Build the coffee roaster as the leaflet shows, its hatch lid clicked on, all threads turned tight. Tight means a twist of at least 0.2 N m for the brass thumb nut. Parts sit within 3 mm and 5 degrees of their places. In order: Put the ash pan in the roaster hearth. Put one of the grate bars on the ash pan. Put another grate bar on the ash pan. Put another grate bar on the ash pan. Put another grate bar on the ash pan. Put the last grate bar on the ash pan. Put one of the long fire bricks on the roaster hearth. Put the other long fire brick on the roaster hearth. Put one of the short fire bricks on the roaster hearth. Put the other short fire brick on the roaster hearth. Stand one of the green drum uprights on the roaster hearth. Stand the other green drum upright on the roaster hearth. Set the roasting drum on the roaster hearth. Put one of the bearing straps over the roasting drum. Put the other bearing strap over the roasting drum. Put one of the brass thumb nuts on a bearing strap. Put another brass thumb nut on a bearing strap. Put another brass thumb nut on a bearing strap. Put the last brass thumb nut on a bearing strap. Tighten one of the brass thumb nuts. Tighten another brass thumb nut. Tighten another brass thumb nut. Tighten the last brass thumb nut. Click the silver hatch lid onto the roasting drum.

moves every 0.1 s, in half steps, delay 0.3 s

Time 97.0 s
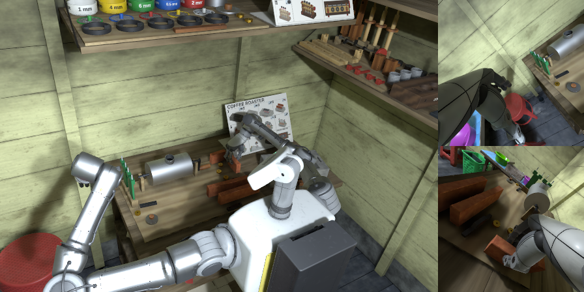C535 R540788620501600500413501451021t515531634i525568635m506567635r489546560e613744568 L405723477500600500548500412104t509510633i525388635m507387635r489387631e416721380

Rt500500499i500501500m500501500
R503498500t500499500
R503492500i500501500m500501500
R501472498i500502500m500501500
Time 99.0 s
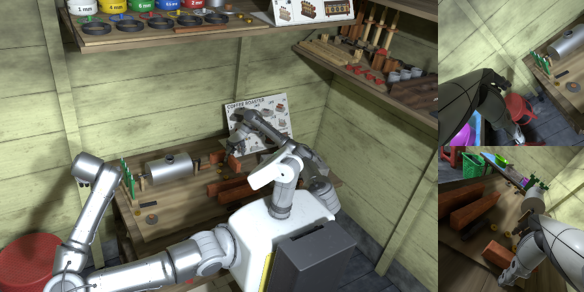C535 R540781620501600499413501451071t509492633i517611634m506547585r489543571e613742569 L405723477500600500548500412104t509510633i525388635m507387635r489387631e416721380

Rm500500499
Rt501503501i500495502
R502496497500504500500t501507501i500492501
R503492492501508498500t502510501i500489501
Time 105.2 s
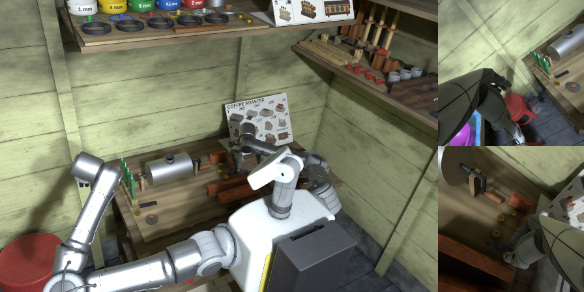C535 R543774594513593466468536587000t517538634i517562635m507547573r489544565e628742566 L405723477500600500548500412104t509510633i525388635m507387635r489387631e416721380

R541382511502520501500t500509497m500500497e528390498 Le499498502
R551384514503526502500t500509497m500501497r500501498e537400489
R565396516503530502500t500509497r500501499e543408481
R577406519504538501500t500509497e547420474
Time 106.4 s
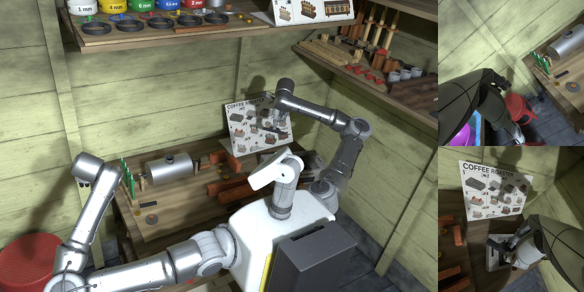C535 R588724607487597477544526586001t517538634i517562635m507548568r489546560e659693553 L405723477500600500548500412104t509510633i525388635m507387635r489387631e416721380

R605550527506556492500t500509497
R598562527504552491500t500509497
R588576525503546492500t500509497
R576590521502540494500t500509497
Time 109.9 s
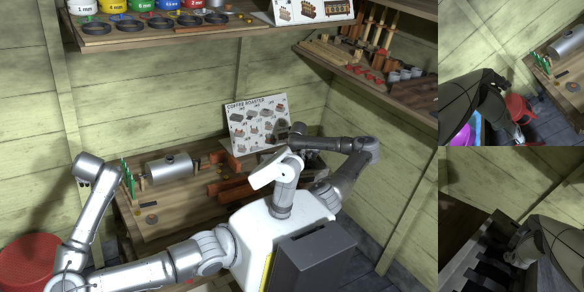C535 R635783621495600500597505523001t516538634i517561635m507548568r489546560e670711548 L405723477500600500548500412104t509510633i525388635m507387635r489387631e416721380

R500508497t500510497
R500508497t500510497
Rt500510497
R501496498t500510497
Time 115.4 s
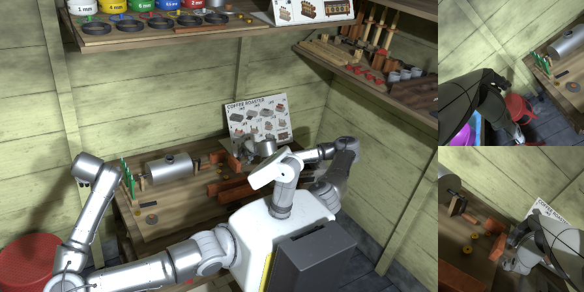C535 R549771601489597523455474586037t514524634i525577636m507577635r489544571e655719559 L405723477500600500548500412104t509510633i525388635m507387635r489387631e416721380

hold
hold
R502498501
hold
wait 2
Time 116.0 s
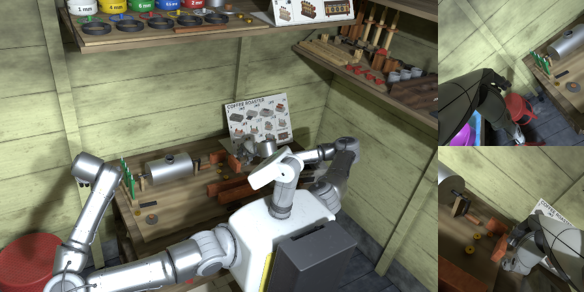C535 R549772601488597523455474585037t514524634i525577636m507577635r489544571e656720559 L405723477500600500548500412104t509510633i525388635m507387635r489387631e416721380

B495503500
B485510500
B473519499
B462527499
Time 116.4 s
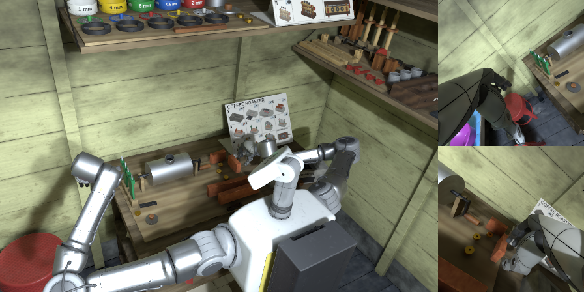C535 R549772601488597522455475585037t514524634i525577636m507577635r489544571e655719558 L405724477500600500548500412104t509510633i525388635m507387635r489387631e416721379

R500492490503500500500 B456531500
B455531500
B459528499
B466523499
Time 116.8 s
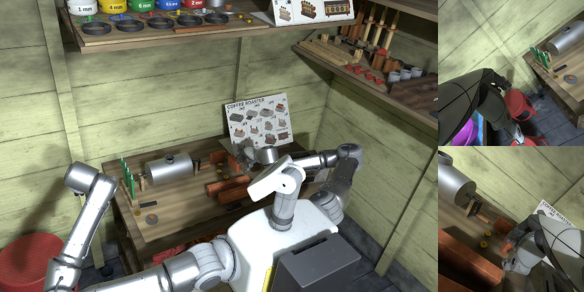C535 R548771582488597523455474585037t514524634i525577636m507577635r489544571e654719539 L404723458500600500548500412104t509510633i525388635m507387635r489387631e414721361

B478516500
B491507500
hold
hold
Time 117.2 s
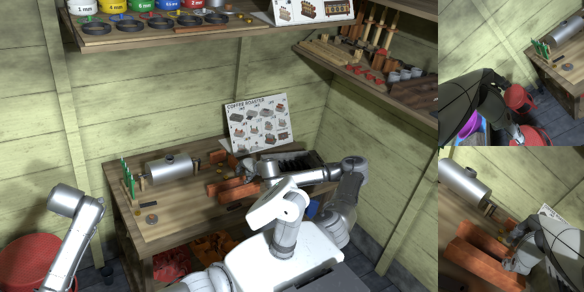C535 R546771565489597524455474585037t514524634i525577636m507577635r489544571e652720524 L401723441500600500548500412104t509510633i525388635m507387635r489387631e412721346

hold
hold
hold
hold
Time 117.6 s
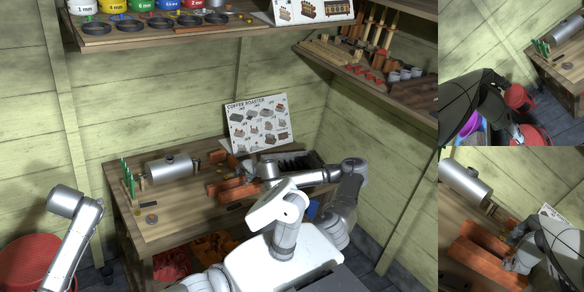C535 R546772565488597523455474586037t514524634i525577636m507577635r489544571e652720521 L401724441500600500548499412104t509510633i525388635m507387635r489387631e412721343

hold
hold
hold
R501516496
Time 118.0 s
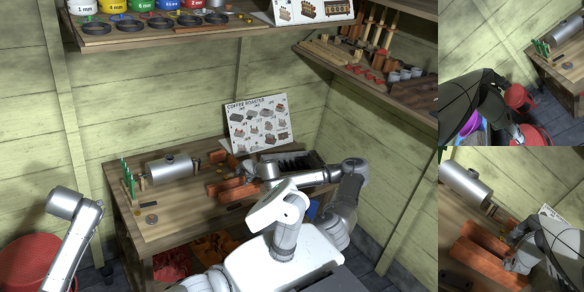C535 R546772564488597523455474585037t514524634i525577636m507577635r489544571e652720521 L401723440500600500548500412104t509510633i525388635m507387635r489387631e412721343

R500536497
R498544499500498500500
R500546497
R500544497
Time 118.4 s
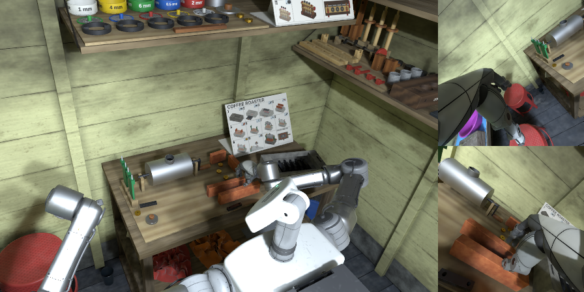C535 R546774564488597523455474585037t514524634i525577636m507577635r489544571e652721521 L401723440500600500548500412104t509510633i525388635m507387635r489387631e412721343

R501538498
R503528500
R501518498
R501508498
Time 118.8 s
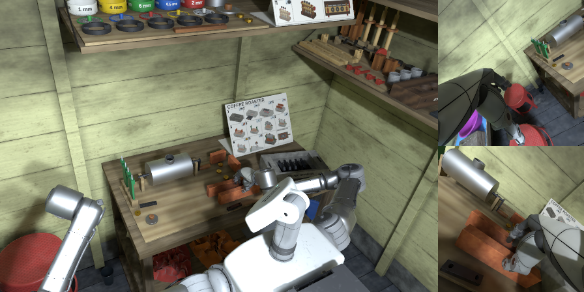C535 R545785564488597523454474585037t514524634i525577636m507577635r489544571e651729521 L401723440500600500548500412104t509510633i525388635m507387635r489387631e412721343

hold
hold
Rt500502500i500497499m500499500
Rt501505500i500494499m500496500
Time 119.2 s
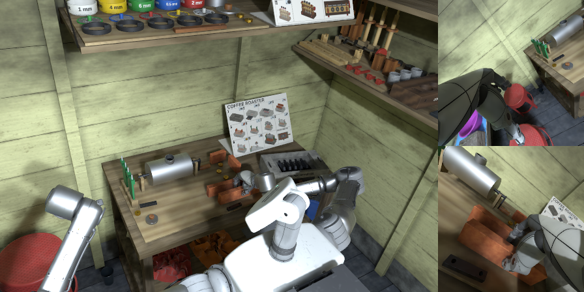C535 R545788564488597523454474585036t514525634i525577636m507577635r489544571e651731521 L401723440500600500548500412104t509510633i525388635m507387635r489387631e412721343

Ri500494500
Rt501504500m500496500
Rt501504500i500496500m500496500
Ri500495500m500496500
Rt500499500i500497500m500496500
Rt500501500i500499500m500501500
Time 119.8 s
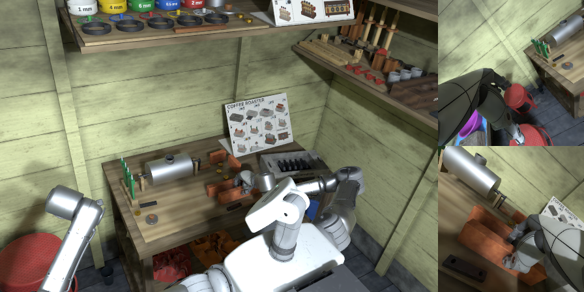C535 R545788564488597523454474585027t515529634i525571636m507573635r489544571e651731521 L401723440500600500548500412104t509510633i525388635m507387635r489387631e412721343

Rt501509498i499495498m500497499r500500499
Rt502519495i499491497m500494497r500500497
R502496497t502523492i499488496m500490496
R503476500t502521493r500500497e500480503
R504452501t502521493i498487496m499490496r500500497e502462504
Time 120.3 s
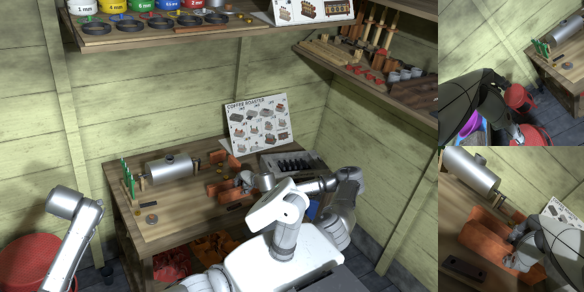C535 R545788564488597523454474585023t515531634i525570636m507571635r489544570e651731521 L401723440500600500548500412104t509510633i525388635m507387635r489387631e412721343

R511426508499500502500t502521493r500500497
R523408519497502500500t502521493m499491497r500500497
R539410535498504499500t502522493r500501497
R553426547497506498500t502522493r500501497
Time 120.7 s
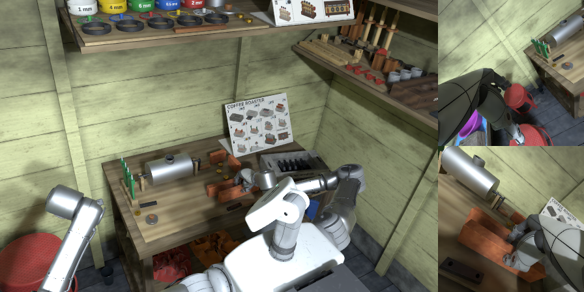C535 R546782565488597523454475585020t516532634i526568635m507569634r489544566e652724521 L401724441500600500548500412104t509510633i525388635m507387635r489387631e412721343

R562444558497506498500t502522493r500501497
R569458562495506497500t502522493i498489497r500501498
R574468566495508497500t502522493r500501498e520464482
R574476566497508498500t502522493r500501499e516470484
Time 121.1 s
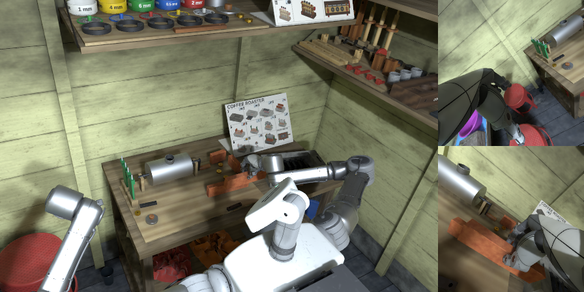C535 R555766573490597520457477587020t516532634i526568635m507569635r489545563e658712517 L401723440500600500548500412104t509510633i525388635m507387635r489387631e412721343

R572482568496508499500t502522492r500501499e510482490
R572488568494508498500t502522493i499488496e507488493
R572492568495508497500t502522493e502488497
R575496567495508497500t502522493
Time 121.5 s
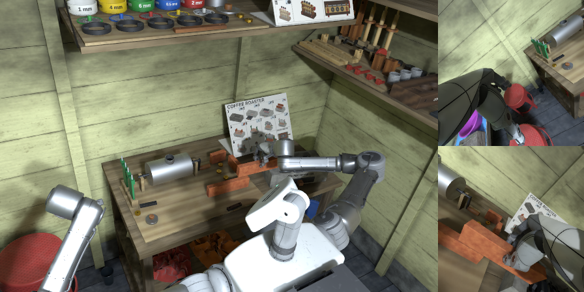C535 R570761588493598517461482590020t516532634i525568636m506569635r489546560e663705513 L401723440500600500548500412104t509510633i525388635m507387635r489387631e412721343

R574496566495508497500t502522492
R574494566497508498500t502522492i498489496
R572494568497508498500t501522492
R572496568495508497500t501522492
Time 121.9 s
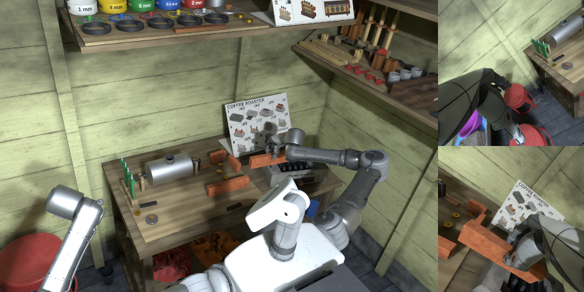C535 R587761603495599512466488593020t516532634i526568636m507569635r489546560e663704513 L402723440500600500548500412104t509510633i525388635m507387635r489387631e412721343

R572496568495508497500t501522493
R570498564495508497500t501522493
R563502556497508498500t501522493e463508525
R551508545497506498500t501522493
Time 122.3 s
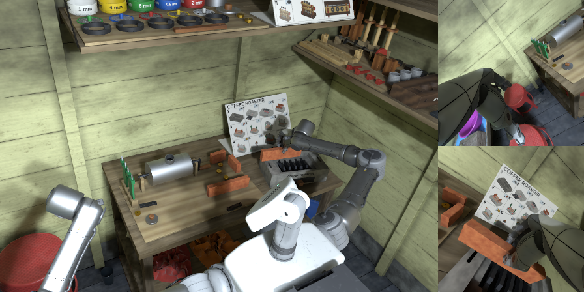C535 R603761618497600507471492595020t516532634i525568635m507569635r489546560e659705516 L402723440500600500548500412104t509510633i525388635m507387635r489387631e412721343

R533516530500504497500t501522493
R515522513t501522493
R506514502501502498500t501522493
Rt501522493
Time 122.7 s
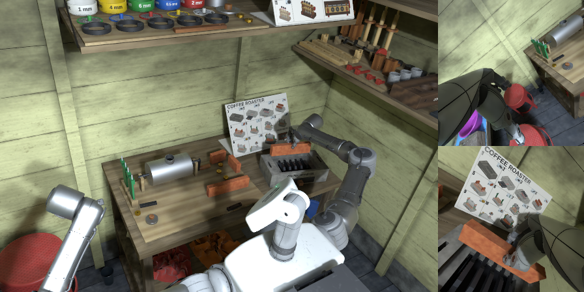C535 R616764630499600503476496597020t516532634i525568635m507569635r489546560e652708521 L402723441500600500548500412104t509510633i525388635m507387635r489387631e412721343

Rt501522492
Rt501522492
Rt501522492
Rt501522493
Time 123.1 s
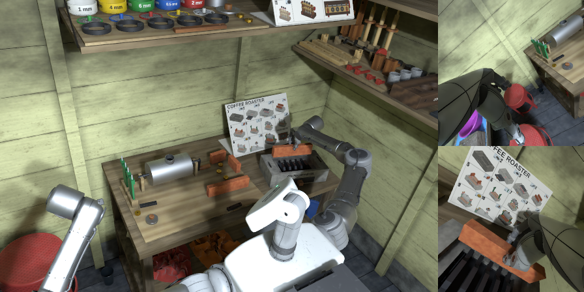C535 R617767632499600504476496597020t516532634i525568635m507569635r489546560e652709521 L402723441500600500548500412104t509510633i525388635m507387635r489387631e412721343

R498492496t501522493
R497492493t501522493
R497492493t501522493
Rt501522493
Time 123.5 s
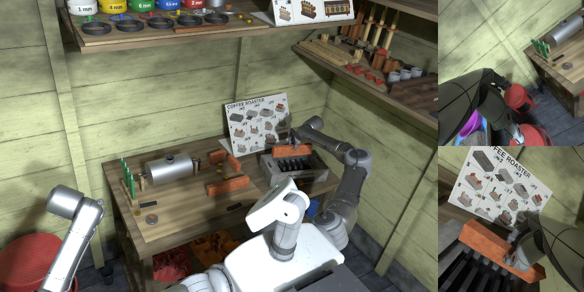C535 R617767632500600504477496597020t516532634i525568635m507569635r489546560e652709521 L402723441500600500548500412104t509510633i525388635m507387635r489387631e412721343

Rt501522493
Rt501522492
Rt501522492
R499492494504500501500t500522493
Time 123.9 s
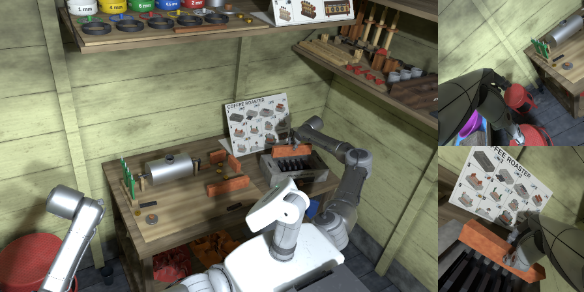C535 R616767631500600504476496597020t516532634i525568635m507569635r489546560e652709521 L402723441500600500548500412104t509510633i525388635m507387635r489387631e412721343

R499494492508500503500t500522493
R499494492508498503500t500522493
R500494493506498502500t500522492
R499500494503500502500t500522492
R500504497t500522492
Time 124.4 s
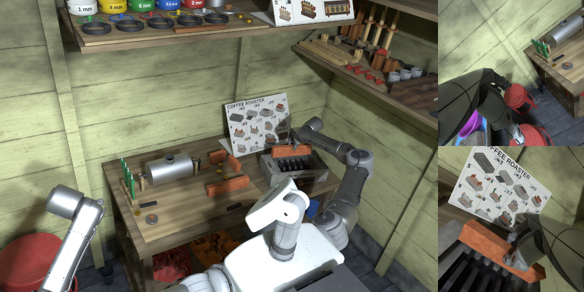C535 R616767631498600507476493597020t516532634i525568635m507569635r489546560e655709519 L402723441500600500548500412104t509510633i525388635m507387635r489387631e412721343

R500504497t500522493
R501502496t500522493
R501502496t500522493
R500502497t500522492
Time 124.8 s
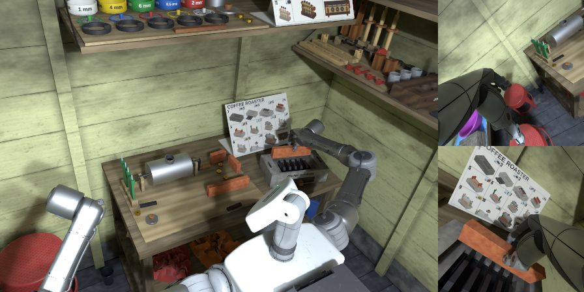C535 R616769631497600509476490597020t516532634i525568635m507569635r489546560e655709519 L402723440500600500548500412104t509510633i525388635m507387635r489387631e412721343

R498504496t500522492m500492497
R500504497t500522492
R500502497t500522493
R501502498t500522493
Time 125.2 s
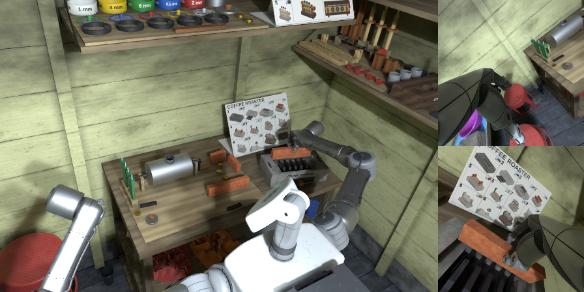C535 R616771631497600509476490597020t516532634i525568635m507569635r489546560e655711519 L402723440500600500548500412104t509510633i525388635m507387635r489387631e412721343

R501502498t500522493
R498502499t500522493
R498502499t500522492
R500502497t500522492
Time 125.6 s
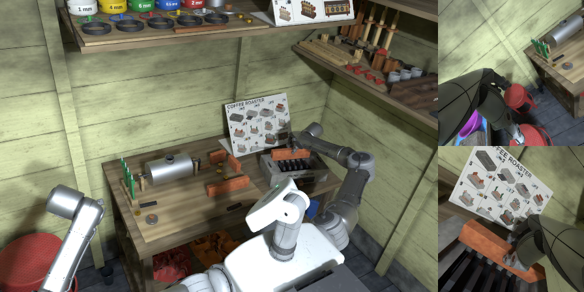C535 R616773631497600509476490597020t516532634i525568635m507569635r489546560e655712519 L402723440500600500548500412104t509510633i525388635m507387635r489387631e412721343

Rt500522492
Rt500522492
Rt500522492
Rt500522492
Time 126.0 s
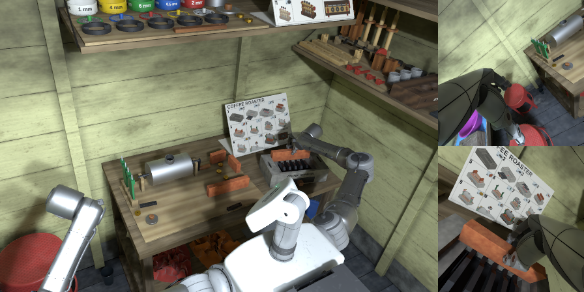C535 R616775631497600510476490597020t516532634i525568635m507569635r489546560e655712520 L402723440500600500548500412104t509510633i525388635m507387635r489387631e412721343

R500502497t500514496i499493498m500495498
R500500497t500502500i500499500m500499500
R500498497t500499500i500501500m500501500
R501496498
R501486498t500501499i500502500m500502500
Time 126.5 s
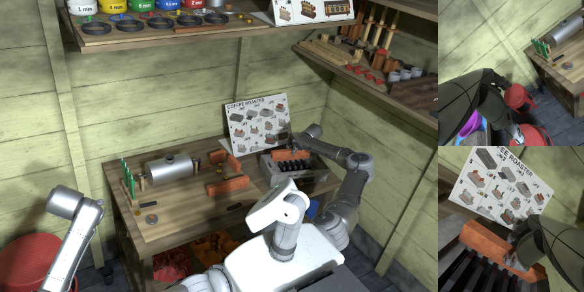C535 R616775631497600510476490597020t515532634i525568635m507569634r489546560e654713520 L402723440500600500548500412104t509510633i525388635m507387635r489387631e412721343

R500462497t500500499i500502500m500502500
R483448486500498500500t500498499i500504500m500504500
R448458463498496499500t499495500i500506500m500506500r500498504
R418478443497494498500r500497507e503478495
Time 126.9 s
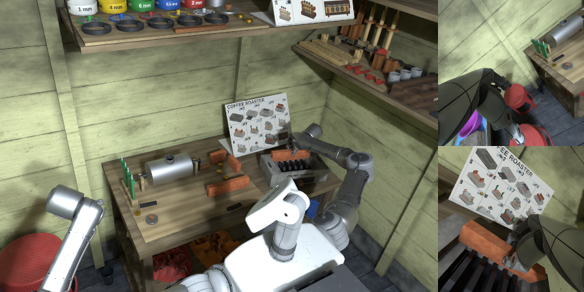C535 R616773631497600509476490597025t515529634i525570635m507570635r489546560e655711519 L402723440500600500548500412104t509510633i525388635m507387635r489387631e412721343

R404490435497494498500t499497501m500503501r500498508
R402498434496494499500r500499506
R402504434496492499500i500501500r500500504
R404506435497492500500r500500503
